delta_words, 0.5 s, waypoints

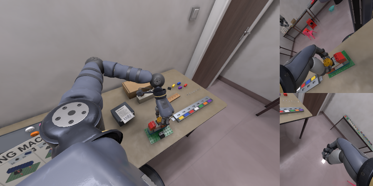R 501 335 -98, 0 100 0, 72 0 70, 0, tips 16 43 123, 24 52 125, 6 49 125, -10 42 60, -22 40 55. L 112 476 254, 0 100 0, -41 0 91, 25, tips 15 -25 124, 24 -65 126, 6 -66 125, -10 -43 56, -22 -42 51. Base. Head 46 46. Camera 600, 0 72 70, 100 0 0

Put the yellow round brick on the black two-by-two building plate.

R right 0t500502500i499498499m500499500r500500499l501500501 L down 8 tipaway 0 close 15t501479494i498512496m500509496r500500500l500500500 B501500500 E500500
